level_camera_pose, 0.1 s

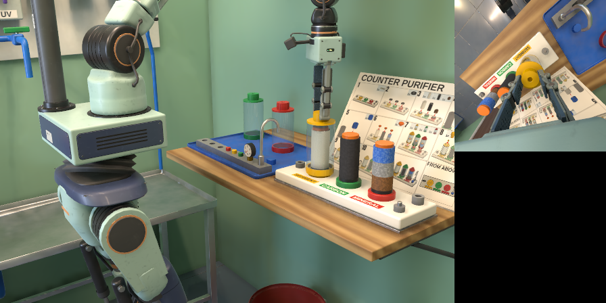R 231 270 1221, -1 100 0, -16 0 99, 38. Base. Camera 479, -1 29 96, 100 3 0
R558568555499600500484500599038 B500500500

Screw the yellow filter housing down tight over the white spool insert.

R558567555499600499485501599000
